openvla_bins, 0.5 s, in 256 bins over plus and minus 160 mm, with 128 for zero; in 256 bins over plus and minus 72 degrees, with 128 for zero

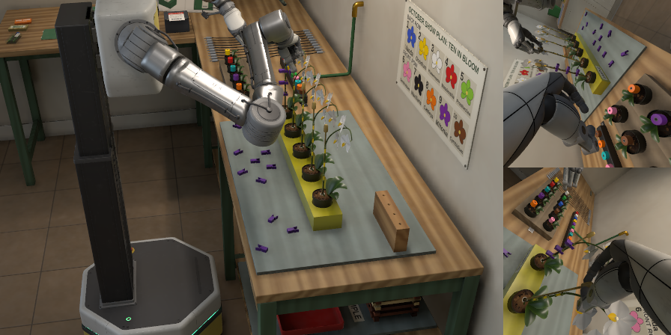R 141 -320 2068, 37 77 52, 10 -59 80, 0, tips 18 40 122, 20 62 124, 7 48 68, -11 47 60. L -17 -462 2446, 50 65 57, -24 -53 82, 13, tips 16 -30 123, 18 -71 124, 7 -47 80, -11 -44 71. Base. Camera 1163, -2 -84 -54

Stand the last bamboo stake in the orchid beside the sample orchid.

128 129 128 128 128 128 0 129 123 130 127 133 130 128 128 128 128 128 128 128 128 128 128 128 128 31 128 128 128 128 128 128 128 128 128 128 128 128 128 128 128
